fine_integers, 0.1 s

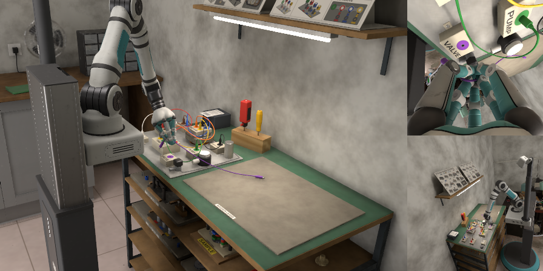R 403 147 118, 11 -53 -84, 21 -81 54, 1, tips 0 -13 144, 8 -5 145, 5 3 150, -5 5 150, -2 -4 149. Base. Camera -358 -1290 817, 50 78 -38, 85 -53 2
40283,14726,11815,25511,3159,661,83,0,-1260,14369,750,-545,14501,472,301,14981,-519,477,15019,-172,-373,14874,0,0,0

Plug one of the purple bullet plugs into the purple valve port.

40966,10859,14918,25838,5291,279,5830,0,1587,12031,-3169,1019,10045,-2912,-3965,9297,2668,-3763,9345,4577,1682,9398,-12,-11,0
